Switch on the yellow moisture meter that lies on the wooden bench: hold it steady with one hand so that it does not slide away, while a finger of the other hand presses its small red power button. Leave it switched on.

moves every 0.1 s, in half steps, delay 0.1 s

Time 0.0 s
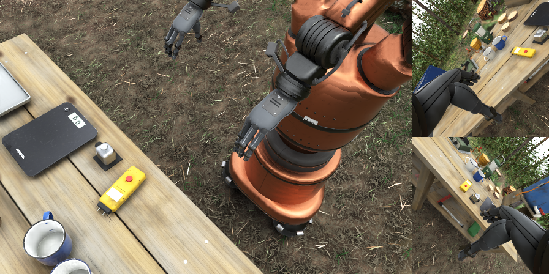C555 R497656432499600500429500430081t513490603i518589604m503590605r489590602e552554486 L535636345501600500571500570081t513510603i518411604m503411605r489410602e610557403

hold
R500504500 L500504500
R500518500e500518500 L500518500e500518500
R500536500e500536500 L500536500e500536500
R501550501e497546500 L501550501e500546500
R500552500e492546500 L500552500e497544500
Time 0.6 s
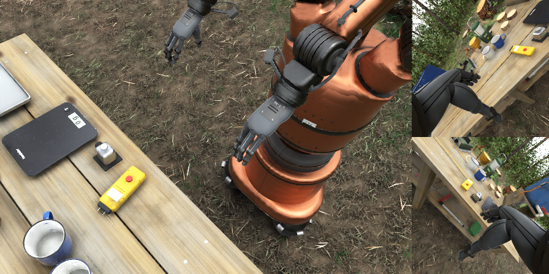C555 R497663432499600500429500430081t513490603i518589604m503590605r489590602e551560486 L535643345501600500571500570081t513510603i518411604m503411605r489410602e610563403

R500546500e494544500 L500546500e497542500
R500538500e501540501 L500536500e501540501
R501526501e511536503 L501526501e507538501
Re511520503 Le506522500
hold
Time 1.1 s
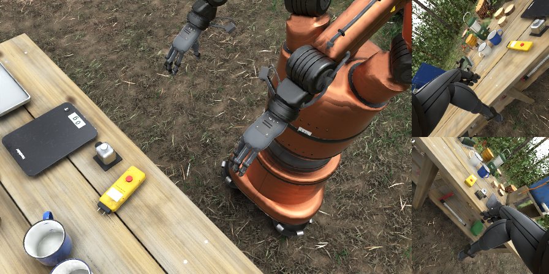C555 R497672432500600500429500429081t513490603i518589604m503590605r489590602e552570487 L535652345501600500571500570081t513510603i518411604m503411605r489410602e610573403

hold
hold
hold
Rt501500500i500501500 L501500499
R500500500t517510502i501506498m500503500r500501500
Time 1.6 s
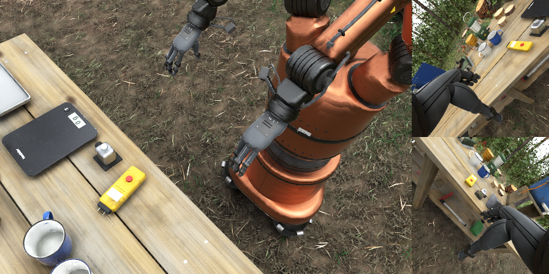C555 R497672432499600500429500430081t513490603i518589604m503590605r489590602e552569486 L535652345501600500571500570081t513510603i518411604m503411605r489410602e610573403

Rt542535496i502514493m500511497r499507497
Rt550561481i504526483m500527491r498514494
Rt531576465i504524482m500533484r497525485
Rt498570461m500527484r497520488
Rt483545473m500511491r498517486
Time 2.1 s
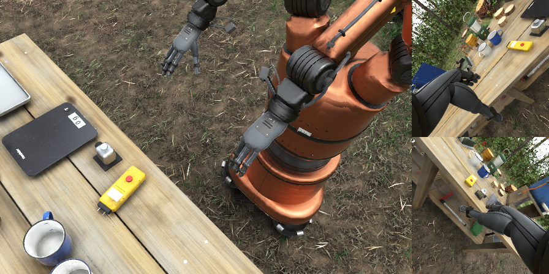C555 R497672432500600500429500430042t565565576i522616587m503623592r487612591e552569486 L535652345501600500571500570081t513510603i518411604m503411605r489410602e610573403

Rt485521488i500501498m501504496r499508493
Rt492503500i497493507m500494505r499503497
Rt496489508i492468521m500457517r500482512
Rt490476511i492440522m500421501r503437513
Rt481465507i495432513m502421473r506417484
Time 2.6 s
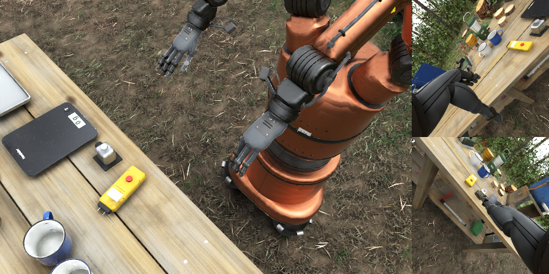C555 R497672432499600500429500430000t546576572i515591603m503586605r486599597e552569486 L535652345501600500571500570081t513510603i518411604m503411605r489410602e610573403

Rt473462497i499454502m502450458r506435460
Rr503471458
Ri501493498
Rt495494498i500499500m500499496
Rt498499498m500500498
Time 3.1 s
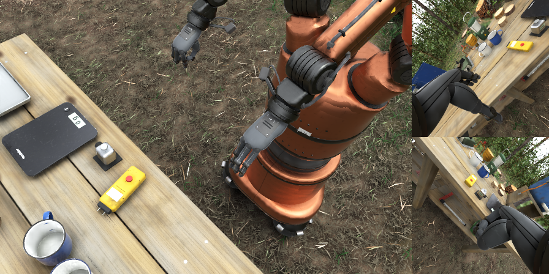C555 R497672432500600500429500430000t520538570i515541605m505536564r491534556e552569486 L535652345501600500571500570081t513510603i518411604m503411605r489410602e610573403

Rt499499499 Le492502511
Rt499499499i500499500 Le485504522
Rt499499499 Le484506523
Rt498500498 Le484506523
R500498497 L499500501t500496501i500504501m500505500r500505500e484506523
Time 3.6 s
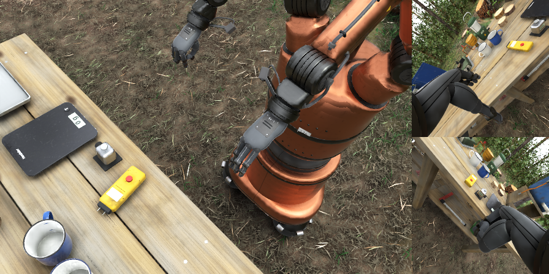C555 R497672432500600500429500430000t519537568i515540605m505537562r491534556e552570486 L535652345501600500571500570081t513510603i518411604m503411605r489410602e607574407

R493496485 L487506510494506500500i500505501e483506520
R484494471499502501500 L476514519487514499500t500496501i500506501m500505500r500505500
R475490454 L465524528480522498500t500494500i500505500m500505500r500505500
R469488443499502501500 L458530532477526498500t500496501i500501500m500501500r500505500
R466488437 L455534535477528498500t500483502i500508501m500504500
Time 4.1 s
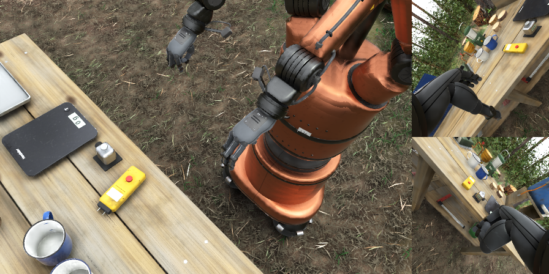C555 R492670423499600499428499430000t517537567i515540605m505537562r491534556e550570478 L528657350501599487580507559072t513503605i518419605m503417605r490418602e602576412

R463488437500504503500 L454534534474530498500t500495501i500503500m500502500
R465490436 L454534534474530498500t500483500i500510501m500506500
R466490434499504501500 L454534534474528498500t500506498i500497499m500501500
R466492437499504501500 L453534532474528498500
R466492437 L453534532476530496500
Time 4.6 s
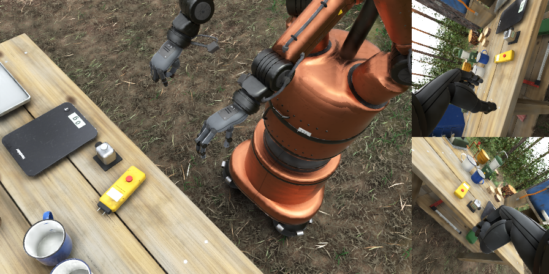C555 R483668405498600499426498433000t517537567i515540605m505537562r491534556e548574462 L515666358497593464593515532062t513496605i518422606m504421605r490420602e593583417

R467494436500502503500 L454534531477530498500
R469494434500502503500 L454534528476528499500
R467496436499504501500 L452534526474528498500t500501500
R466498437499504501500 L452534526474530498500
R467500436 L452536524474530498500
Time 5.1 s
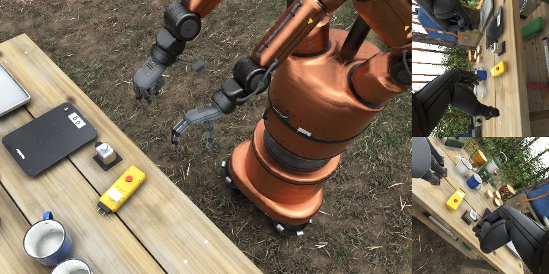C555 R474667388497600499424497435000t517537567i515540605m505537562r491534556e545582446 L502675365487583446599516502069t513501604i518420605m503420605r490420602e584592421

R470502433500502503500 L452538521477528498500
R470506433500504503500 L452536518477528498500
R473510433 L451536517474530498500
R475514434497502503500 L451536514474530498500
R476520435497504503500 L449538510474528498500
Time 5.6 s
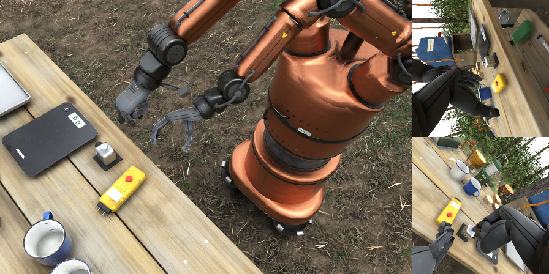C555 R466669369495600499423495436000t517537567i515540605m505537562r491534556e543596432 L488685369473570434595510472069t513501604i518420605m503420605r490420602e576605422

R480528437 L449536501476528499500e475552471
R487536441500502503500 L450536494477530498500e481548451
R495540451500502503500 L456530485477526498500e485546447
R502542463499502501500 L463524481480522498500e489544454
R505534477499502501500 L474516481484518499500e493534461
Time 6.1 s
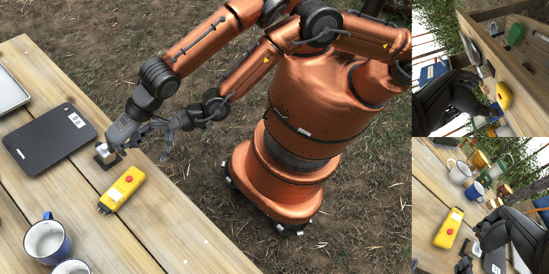C555 R464679355494600498422494438000t517537567i515540605m505537562r491534556e541613422 L475693367458556429586499448069t513501604i518420605m503420605r490420602e571619412

R505524489499502501500 L483510483490514499500e499522472
R503512494 L493502490
R503506500
L500500500
hold
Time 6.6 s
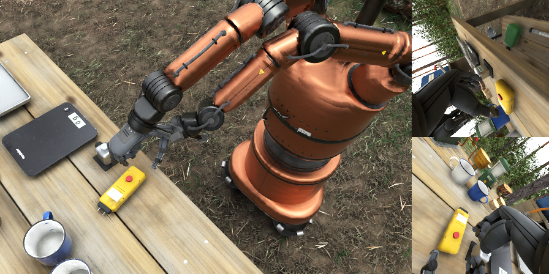C555 R464683354493600498421493439000t517537567i515540605m505537562r491534556e541615420 L473694365453553429582497443069t513501604i518420605m503420605r490420602e570622408

R500498500
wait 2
L501498501
R500498500
hold
L501498501
hold
R501498501
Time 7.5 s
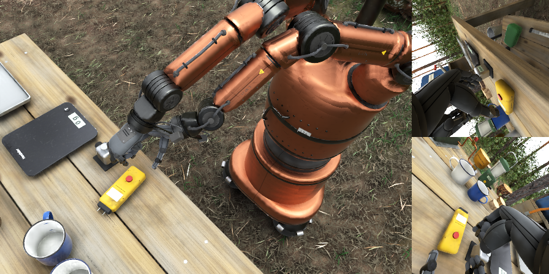C555 R464682353493600498421493439000t517537567i515540605m505537562r491534556e541616420 L473694365454553429582497443069t513501604i518420605m503420605r490420602e570622408

R500502500 L496506496499502501500
R499508499 L490520487
R499516499 L485532481t500496500i500502500m500501500r500502500
R499522499 L484536476t500491501i500505501m500502500
R500524500 L485534478t500495500i500506500m500505500r500505500
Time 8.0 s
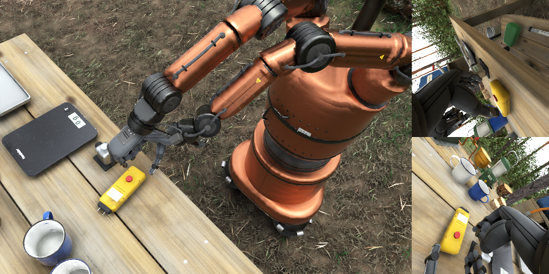C555 R464685353493600498421493439000t517537567i515540605m505537562r491534556e541617420 L470699362453553429582497443067t513500604i518421605m503420605r490420602e570627405

R500524500 L487528482t500497500m500505500
R500520500 L490520487t500497500i500501500m500501500r500506500
R500516500 L494512492i500503500m500503500r500503500
R501514501 L497506497t500496500i500505500m500505500r500505500
R501510501 Lt500496500i500504500r500505500
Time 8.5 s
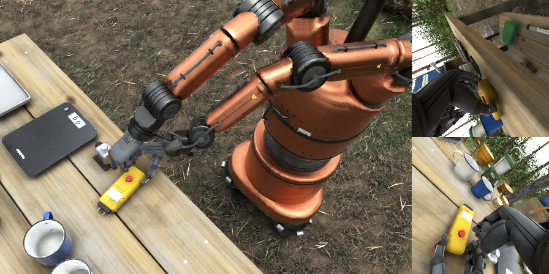C555 R464691353493600498421493439000t517537567i515540605m505537562r491534556e540621419 L467705358453553430582497443053t513493605i518428605m504426605r490427602e569638399

R500506500 Li500504500m500505500r500504500
R500502500 Lt500497500i500502500m499500500r500504500
Lt500492500i500505500m500501500
Lt501486499i500508500m500502500
hold
R500506500 Lt501486498i500510499m500505499r500503500
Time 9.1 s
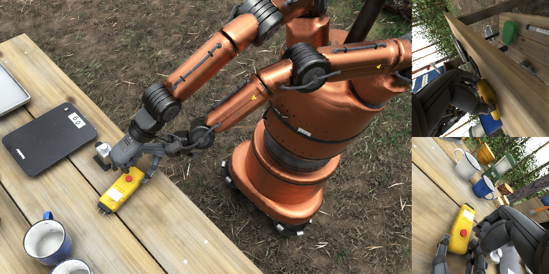C555 R464692353493600498421493439000t517537567i515540605m505537562r491534556e539621419 L468706358453553429582497443048t513490605i518430606m503429605r490433602e569638399

R500522500 Li500511499
R500534500
R500530500
R500522500
R500518500 Lt500488499i500509499m500504500
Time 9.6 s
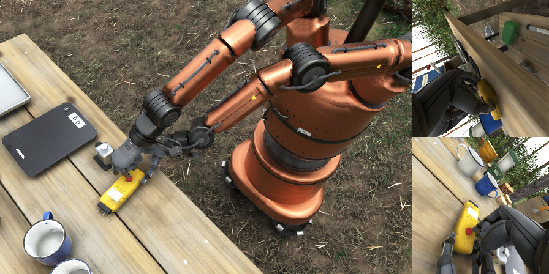C555 R464698353493600498421493439000t517537567i515540605m505537562r491534556e538625419 L467706358453553430582497443047t513490604i518430605m503430605r490435602e569638399

R500518500 Lt500489499i500508499
R500514500 Lt500490499m500503500
R501502501 Li499507499
R501480501 Lt500491500i499506500
R500454503i500501500 Lm500502500
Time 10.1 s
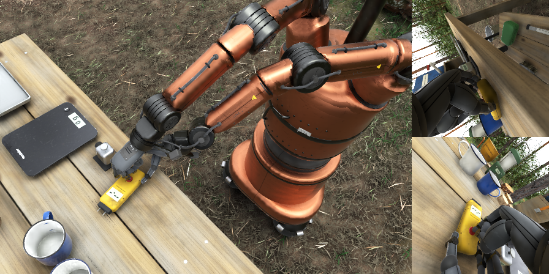C555 R464700353493600498421493439000t517537567i515540604m505537562r491534556e538626419 L468706358453553429582497443048t513491605i518430605m503430605r490435602e569638399

R500430503 Lt500492500i500506500
R501432501 Lt501490499i500507500
R501462499 Lt501487498i500509499m500504499
Lt501485498
Lt501486498i500510499
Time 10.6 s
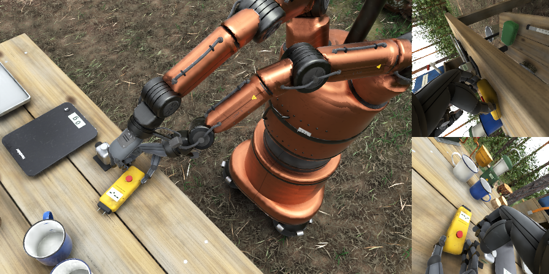C555 R463687353493600498421493439000t517537567i515540604m505537562r491534556e540619420 L468706358453553429582497443048t513490605i518430605m503430605r490435602e569638399

Lt501488499i500508500
R501492501 Lt500493500i500505500m500502500
R501482501 Lt500499500i500501500m500501500
R500468503 Lt500502500i500498500m500498500r500498500
R497458509 Lt500504500i500496500m500496500r500495500
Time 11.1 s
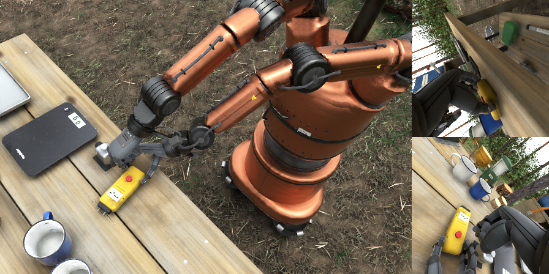C555 R463685353493600498421493439000t517537567i515540604m505537562r491534556e540617420 L467706358453553430582497443049t513491605i518430605m503430605r490435602e569638399

R496452516 L501498501t500509500i500491500m500490500r500486500
R498450523 L504494504t500520498i500482498m500482500r500479500
R495450528 L510484513t500516499r500482500
R492454534 L520470525i500490499
R492460537 L535458536r500494500
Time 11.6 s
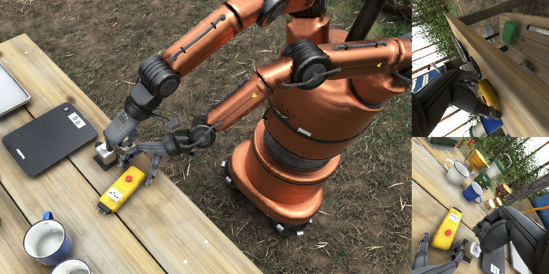C555 R462672359493600498421493439000t517537567i515540604m505537562r491534556e540607425 L469704360453553430582497443081t513510604i518412604m503412606r490414603e569632403

R492466537 L550452543r500497500
R492472534 L560452541
R492478534 L562458537
R494484527 L554468530
R495488520 L544478520
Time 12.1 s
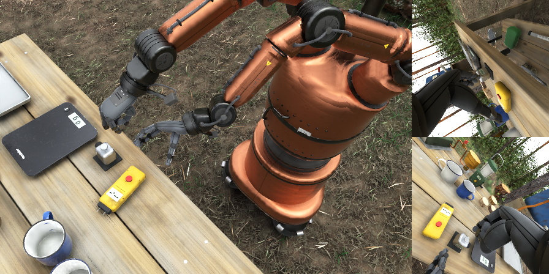C555 R460665368493600498421493439000t517537567i515540604m505537562r491534556e540599431 L483692370452553430582497442081t513510603i518410604m503410605r490410602e573611416

R497494511e504494501 L529488511
R500496506 L513494504
hold
hold
R500500500
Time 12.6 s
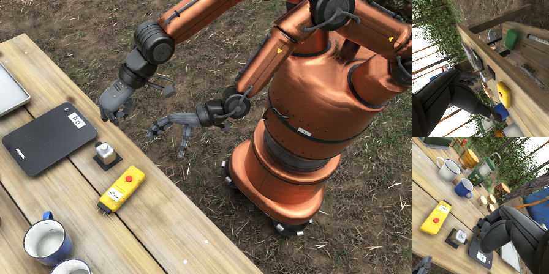C555 R459664370493600498421493439000t517537567i515540604m505537562r491534556e541598432 L488689372453553430582497443081t513510603i518410604m503410605r490410602e575607418

hold
hold
hold
hold
hold
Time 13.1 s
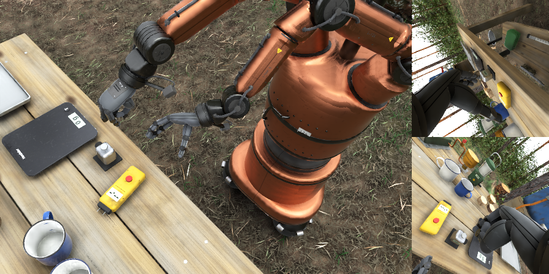C555 R459664370493600498421493439000t517537567i515540604m505537562r491534556e540598432 L488689372453553430582497443081t513510603i518410604m503410605r490410602e575607418

hold
hold
hold
hold
hold
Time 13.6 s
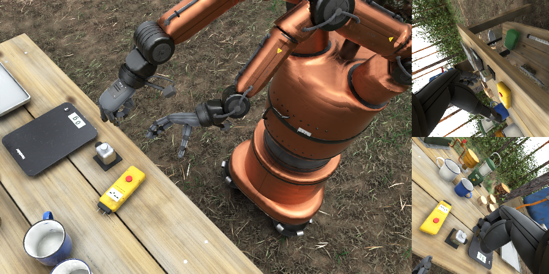C555 R459664370493600498421493439000t517537567i515540604m505537562r491534556e540598432 L488689372453553430582497443081t513510603i518410604m503410605r490410602e575607418

done
